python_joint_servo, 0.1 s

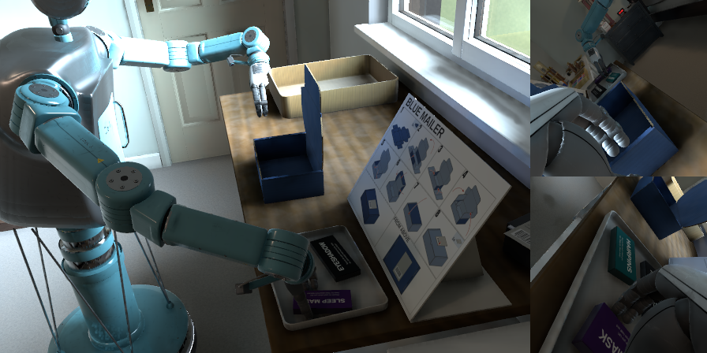R joints 74 53 -66 34 120 -77 -114, 565 -490 770, 21 -3 -98, 18 98 0, 59, tips 15 10 125, 21 84 125, 4 84 125. L joints 70 43 -50 81 108 -79 -64, 545 190 880, 0 -21 -98, 0 98 -21, 32, tips 15 -23 124, 21 -70 125, 4 -70 125. Torso joints 218. Base. Camera 483 -1191 1457, 3 86 -50, 99 -10 -10
right.servo_j([1.290, 0.922, -1.148, 0.594, 2.086, -1.346, -1.997])
right.gripper.move(0.059)
right.move_thumb(0.015, 0.010, 0.125)
right.move_index(0.021, 0.084, 0.125)
right.move_middle(0.004, 0.084, 0.125)
left.servo_j([1.215, 0.754, -0.866, 1.406, 1.877, -1.373, -1.110])
left.gripper.move(0.032)
left.move_thumb(0.015, -0.023, 0.124)
left.move_index(0.021, -0.070, 0.125)
left.move_middle(0.004, -0.070, 0.125)
torso.move(0.218)
base.move(0.000, 0.000, 0.000)

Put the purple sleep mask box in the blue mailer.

right.servo_j([1.291, 0.921, -1.150, 0.591, 2.084, -1.346, -1.997])
right.gripper.move(0.054)
right.move_thumb(0.015, 0.013, 0.125)
right.move_index(0.021, 0.080, 0.125)
right.move_middle(0.004, 0.080, 0.125)
left.move_index(0.022, -0.071, 0.126)
left.move_middle(0.004, -0.071, 0.126)
